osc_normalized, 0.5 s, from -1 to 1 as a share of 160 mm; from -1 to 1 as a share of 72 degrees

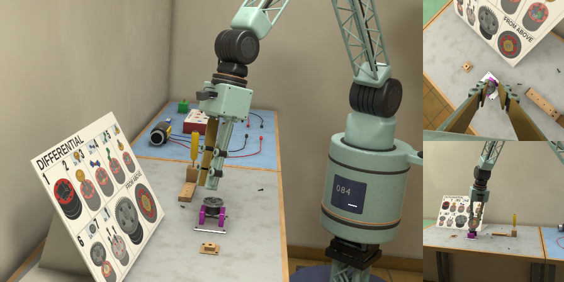R 855 -55 118, 26 3 -97, -35 -93 -12, 30. Base. Camera 1839 758 584, -74 -61 -28, -65 76 7

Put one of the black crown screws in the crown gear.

[-0.037, -0.226, -0.081, 0.097, 0.102, -0.534, 0.66, 0.000, 0.000, 0.000]
